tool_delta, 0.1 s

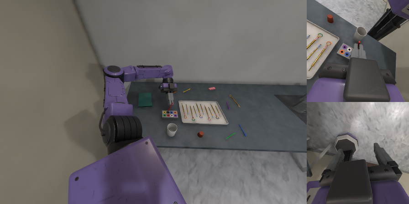R 472 374 -196, 0 100 0, 46 0 -89, 94. L 106 471 420, 9 52 -85, -95 -22 -24, 4. Base. Head 63 48. Camera 1400, 0 74 67, 100 0 0

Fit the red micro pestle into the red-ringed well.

R500500500 L496508512500505528496
